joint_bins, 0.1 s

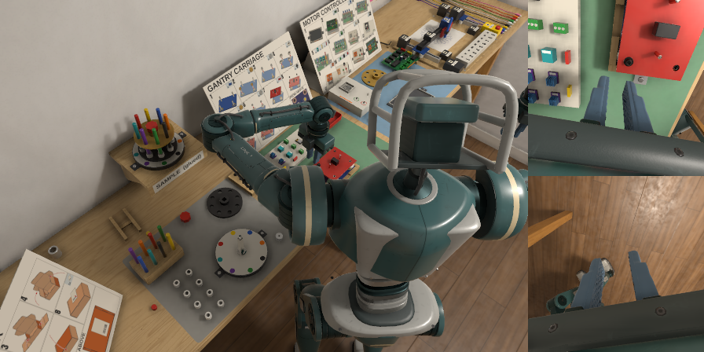R joints 101 73 -104 77 -86 88 -159, 458 -521 974, 0 1 -100, -30 -95 -1, 30. L joints 88 41 -92 116 86 -88 -156, 397 136 943, 1 1 -100, -77 -64 -1, 18. Torso joints 401. Base. Camera -473 318 1946, 62 -2 -78, -3 -100 0

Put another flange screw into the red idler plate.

127 128 128 128 128 127 128 71 128 144 127 134 127 129 151 45 129 128 128 128
